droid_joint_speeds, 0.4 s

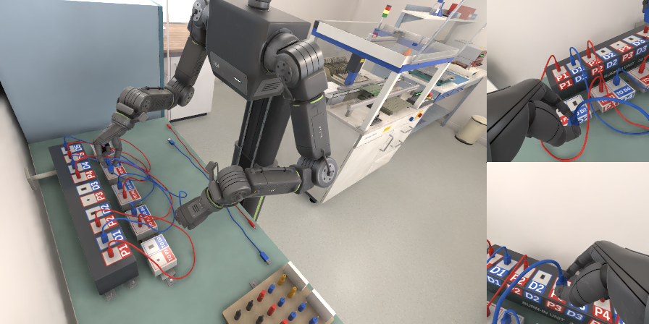R joints 10 12 -32 110 7 -61 48, 498 -7 196, 13 47 -87, 99 -5 12, 3, tips 14 29 104, 13 51 105, 6 38 53, -8 36 47, -18 35 42. L joints -18 28 4 122 40 -67 19, 385 233 146, -9 -39 -92, -99 -1 10, 4, tips 12 -27 104, 13 -50 105, 6 -38 53, -9 -36 48, -18 -35 43. Torso joints 933. Base. Camera 611 612 743, -56 -53 -64, -77 61 18

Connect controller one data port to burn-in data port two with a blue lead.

[0.54, 0.02, -0.37, -0.91, 0.67, 0.61, 0.11, 1.00, -0.002, -0.002, 0.000, 0.000, 0.000, 0.000, 0.000, 0.000, 0.000, 0.000, 0.000, 0.000, 0.000, 0.000, 0.000, 0.39, -0.15, -0.07, -0.87, 0.74, 0.41, -0.63, 1.00, 0.003, -0.016, -0.009, 0.004, 0.010, -0.005, 0.000, 0.000, 0.000, 0.000, 0.000, -0.003, 0.000, 0.000, 0.000, 0.001, 0.000, 0.000, 0.000]
